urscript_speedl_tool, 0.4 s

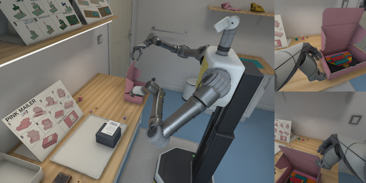R 22 553 1360, -16 85 -51, -96 -2 27, 25, tips 15 30 134, 25 71 135, 7 72 136, -11 72 131. L 63 732 1074, 14 84 52, 96 1 -27, 56, tips 13 -15 134, 25 -87 136, 7 -87 135, -11 -88 131. Base. Camera 851, 4 55 83, 100 -7 0

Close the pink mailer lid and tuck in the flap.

speedl(in_tool([0.175, -0.002, 0.073, 0.02, -0.79, 0.01]), a=5) # right
rq_move(194) # right
set_thumb([0.000, 0.000, 0.000]) # right
set_index([0.000, 0.000, 0.000]) # right
set_middle([0.000, 0.000, 0.000]) # right
set_ring([0.000, 0.000, 0.000]) # right
speedl(in_tool([-0.003, -0.182, 0.020, -0.01, 0.12, 0.00]), a=5) # left
rq_move(117) # left
set_thumb([0.000, 0.000, 0.000]) # left
set_index([0.000, 0.000, 0.000]) # left
set_middle([0.000, 0.000, 0.000]) # left
set_ring([0.000, 0.000, 0.000]) # left
set_base([0.000, 0.000, 0.000])
